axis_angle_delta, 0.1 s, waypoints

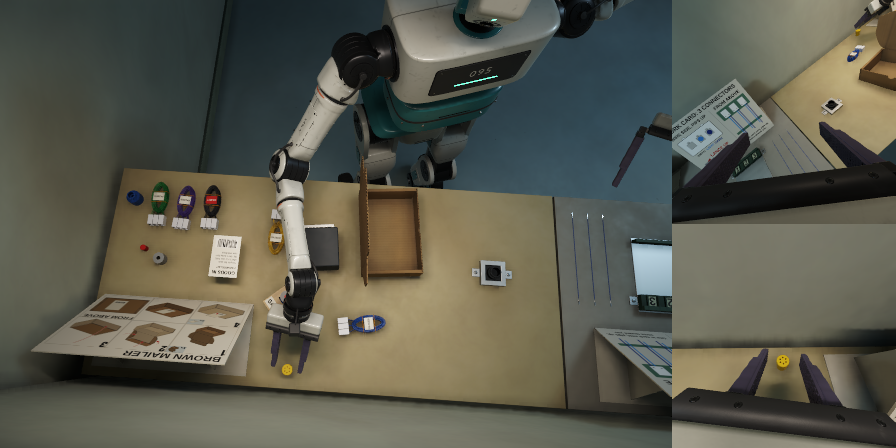R 618 -557 80, 63 -34 -69, -48 -88 0, 58. L 461 342 319, 65 -42 -64, -69 -68 -26, 128. Base. Camera 601 -433 1256, -25 7 -96, 25 97 1

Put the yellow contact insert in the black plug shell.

right position: 0.6 -0.4 -1.5
left position: 0.0 0.0 0.0
base: 0.0 0.0 0.0
